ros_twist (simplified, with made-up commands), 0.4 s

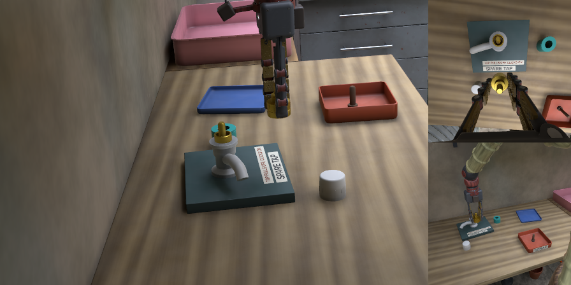R 595 426 144, 0 1 -100, 36 -93 0, 38. Camera 341 1535 559, 30 -87 -39, -95 -29 -9

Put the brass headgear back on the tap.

twist: {linear: {x: 0.182, y: 0.069, z: 0.027}, angular: {x: -0.01, y: 0.01, z: 0.04}}
gripper: {position: 0.000}
